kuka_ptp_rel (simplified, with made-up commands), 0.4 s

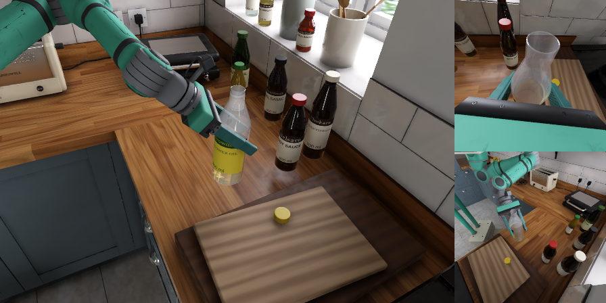R joints -1 105 90 127 126 66 -80, 402 -542 1119, 38 -64 -67, -86 -52 0, 73. Camera -190 -675 1589, 73 22 -65, 31 -95 3

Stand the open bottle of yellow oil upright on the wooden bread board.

PTP_REL {A1 9.30, A2 -0.76, A3 0.88, A4 0.50, A5 3.58, A6 0.92, A7 -2.47}
GRIP(69.9)
